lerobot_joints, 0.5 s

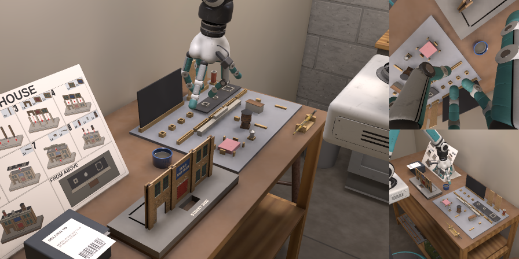R joints -4 23 122 -1 30 5, 523 35 206, 9 0 -100, 100 -1 9, 28, tips 0 -22 147, 109 -35 132, 13 18 146, -13 18 147, -111 -36 131. Torso joints 865. Base. Camera -16 952 690, 45 -74 -49, -84 -54 4
{"j1.pos": -4.4, "j2.pos": 22.6, "j3.pos": 121.7, "j4.pos": -0.8, "j5.pos": 30.3, "j6.pos": 5.4, "grip.pos": 18, "thumb_x.pos": 0.0, "thumb_y.pos": -21.7, "thumb_z.pos": 147.0, "index_x.pos": 109.5, "index_y.pos": -35.3, "index_z.pos": 132.4, "middle_x.pos": 13.2, "middle_y.pos": 18.0, "middle_z.pos": 146.5, "ring_x.pos": -13.1, "ring_y.pos": 17.7, "ring_z.pos": 146.6, "little_x.pos": -111.1, "little_y.pos": -36.0, "little_z.pos": 130.8, "t1.pos": 864.7, "forward.pos": 0.0, "left.pos": 0.0, "turn_left.pos": 0.0}

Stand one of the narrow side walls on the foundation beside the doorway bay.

{"j1.pos": 6.9, "j2.pos": 31.4, "j3.pos": 106.3, "j4.pos": 1.2, "j5.pos": 37.4, "j6.pos": -8.0, "grip.pos": 18, "thumb_x.pos": 0.0, "thumb_y.pos": -21.6, "thumb_z.pos": 147.0, "index_x.pos": 113.2, "index_y.pos": -36.4, "index_z.pos": 128.6, "middle_x.pos": 13.2, "middle_y.pos": 18.2, "middle_z.pos": 146.5, "ring_x.pos": -13.2, "ring_y.pos": 18.3, "ring_z.pos": 146.3, "little_x.pos": -113.3, "little_y.pos": -37.1, "little_z.pos": 128.7, "t1.pos": 864.7, "forward.pos": -0.1, "left.pos": 0.0, "turn_left.pos": 0.0}
